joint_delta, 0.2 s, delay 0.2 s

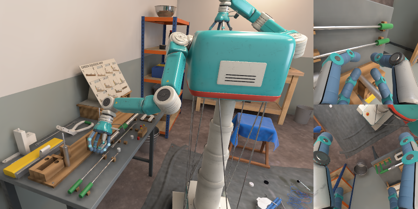R joints 110 20 -45 93 113 -115 16, 290 23 579, 0 0 -100, 0 100 0, 126, tips 0 -73 123, 72 0 123, 0 72 123, -72 0 123. L joints -52 6 55 100 7 -88 -26, -279 603 91, -64 14 -75, -63 -65 42, 27, tips 0 20 123, 21 0 123, 0 -21 123, -21 0 123. Torso joints 562. Base. Camera -920 296 584, 93 7 -37, 9 -99 4

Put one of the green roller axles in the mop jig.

Ri500500500m500500500r500500500 L512507449457449532492500t500500500i500500500m500500500r501500500 B500500500
